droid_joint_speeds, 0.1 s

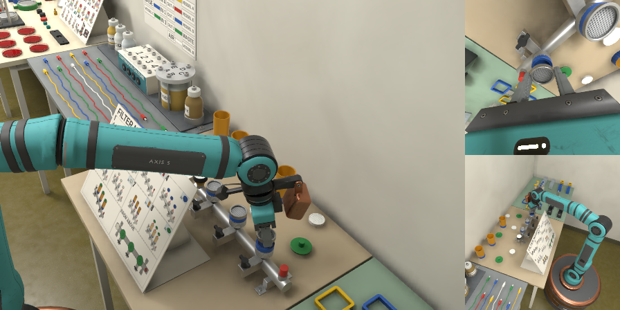R joints 70 0 101 -1 67 6, 278 -602 135, 5 -20 -98, 97 26 0, 45. Base. Camera -437 -615 901, 79 12 -61, 19 -98 5

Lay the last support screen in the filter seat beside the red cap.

[0.00, 0.01, 0.06, 0.00, -0.07, 0.00, 0.62, 0.000, 0.000, 0.00]
